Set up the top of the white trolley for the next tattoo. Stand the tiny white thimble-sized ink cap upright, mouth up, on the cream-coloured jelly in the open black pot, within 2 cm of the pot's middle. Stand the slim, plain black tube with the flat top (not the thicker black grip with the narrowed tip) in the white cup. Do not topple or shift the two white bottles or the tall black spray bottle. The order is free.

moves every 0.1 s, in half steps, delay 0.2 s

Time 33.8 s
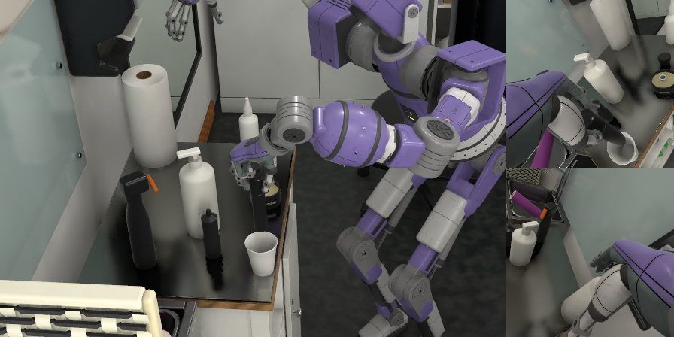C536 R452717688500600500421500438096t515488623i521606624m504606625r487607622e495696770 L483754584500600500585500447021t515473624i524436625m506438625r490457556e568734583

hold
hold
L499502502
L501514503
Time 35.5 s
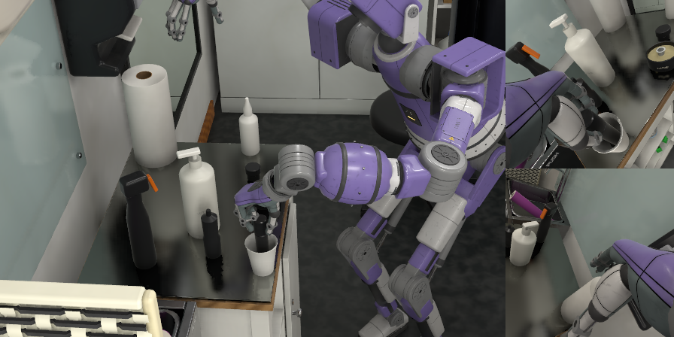C536 R452717689500600500421500438096t515488623i521606624m504606625r487607622e495696770 L483779583500600500585500447024t515475624i524435625m506437626r490457556e572747580

Lt500508500i500491500m500489500r500501505
Lt500505500r500501505
Li499496500r500501506
L500498500r500501505
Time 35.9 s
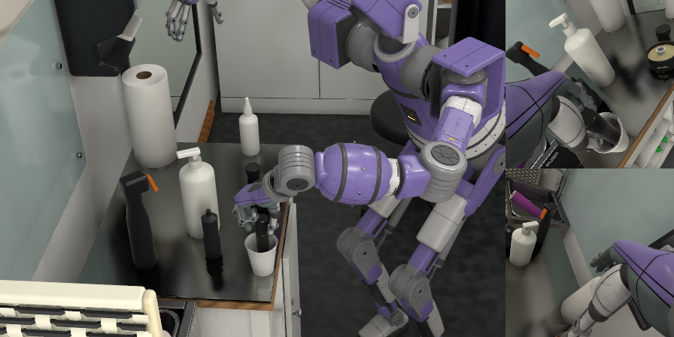C536 R452717689500600500421500438096t515488623i521606624m504606625r487607622e495696770 L483779583500600500585500447036t515480624i524429625m506429625r490458558e572747580

L500486500r500501504
L500468500
L502450501
L505438504t500502500i500497500m500497500
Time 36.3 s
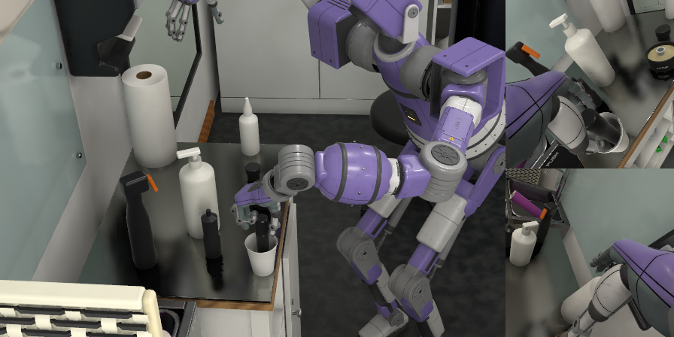C536 R452717689500600500421500438096t515488623i521606624m504606625r487607622e495696770 L483778583500600500585500447043t515483624i523425625m506424626r490459565e572747580

L522438519t500508500i500491500m500491500
L543444535e542476488
L564452548e560478483
L569456555e564480485
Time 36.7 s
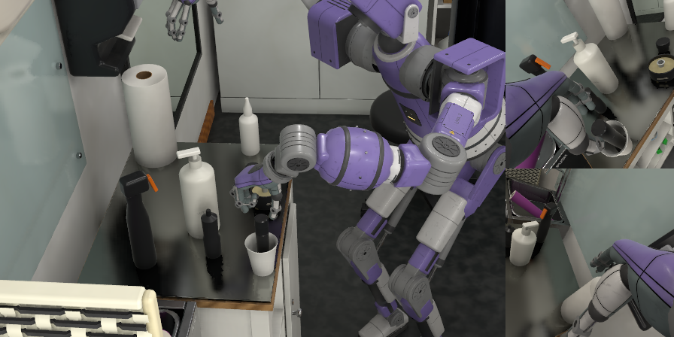C536 R451717689500600500421500438096t515488623i521606624m504606625r487607622e495696770 L485767585500600500585500447049t515485624i523421625m506421626r490460566e572742580

L561468549
L545478536
L522490519
hold
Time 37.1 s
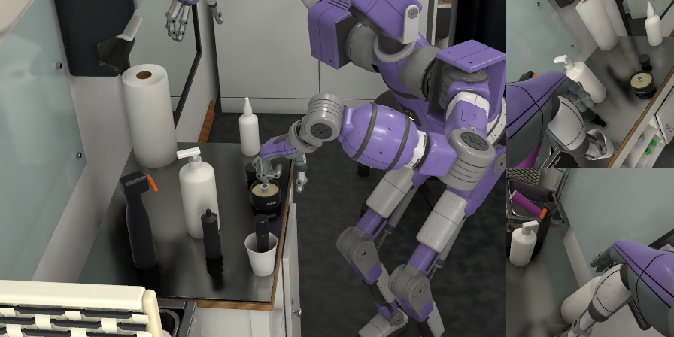C536 R452717689500600500421500438096t515488623i521606624m504606625r487607622e495696770 L498758595500600499585500448059t515490624i523416625m506416625r490460566e585738577

hold
hold
hold
hold
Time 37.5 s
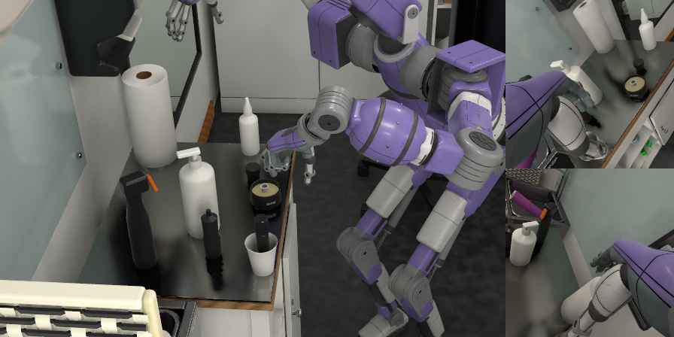C536 R452717689500600500421500438096t515488623i521606624m504606625r487607622e495696770 L501757597500600500585500447059t515490624i523416625m506416625r490460566e587738577

L500500500
hold
hold
hold
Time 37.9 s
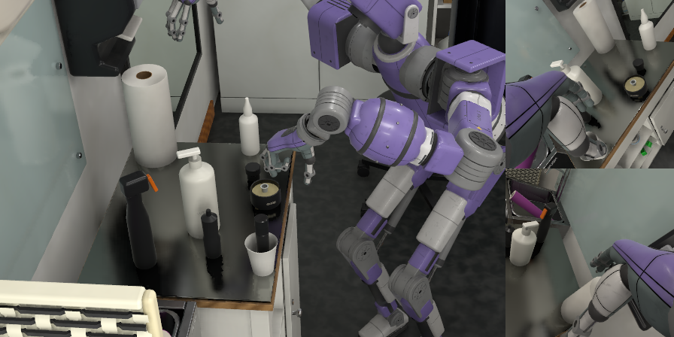C536 R452717689500600500421500438096t515488623i521606624m504606625r487607622e495696770 L501757597500600500585500447059t515490624i523416625m506416625r490460566e587738577

hold
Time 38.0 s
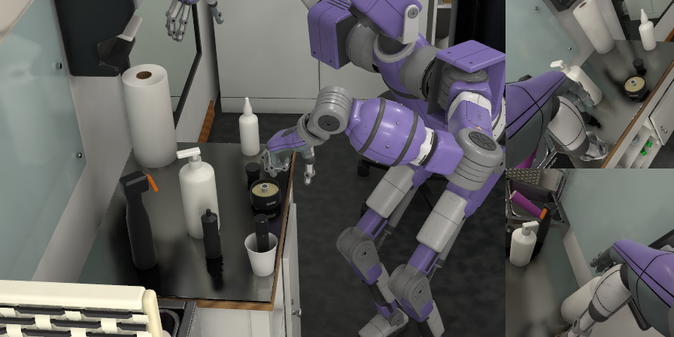C536 R452717689500600500421500438096t515488623i521606624m504606625r487607622e495696770 L501757597500600500585500447059t515490624i523416625m506416625r490460566e587738577

hold
hold
hold
hold
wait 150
done
